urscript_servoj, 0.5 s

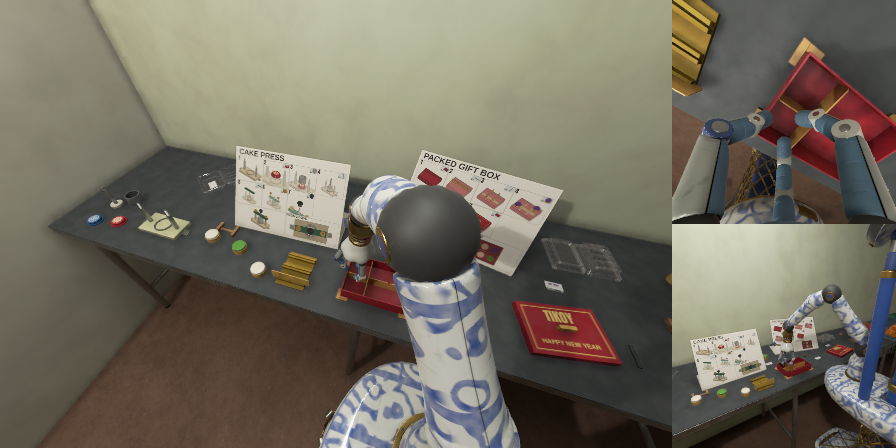R joints -49 30 -20 108 18 43 103, 431 255 83, 0 5 -100, 9 -99 -5, 30, tips 0 -23 147, 20 12 147, -20 12 147. Torso joints 509. Base. Camera 15 176 733, 65 21 -73, 31 -95 0
servoj([-0.8554, 0.5272, -0.3480, 1.8890, 0.3229, 0.7447, 1.7996])
rq_move(201)
set_thumb([0.000, -0.023, 0.147])
set_index([0.020, 0.012, 0.147])
set_middle([-0.020, 0.012, 0.147])
set_torso([0.509])
set_base([0.000, 0.000, 0.0000])

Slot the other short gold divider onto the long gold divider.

servoj([-0.8623, 0.5534, -0.2612, 1.8202, 0.2446, 0.7833, 1.5880])
rq_move(226)
set_thumb([0.000, -0.016, 0.145])
set_index([0.013, 0.007, 0.145])
set_middle([-0.013, 0.007, 0.145])
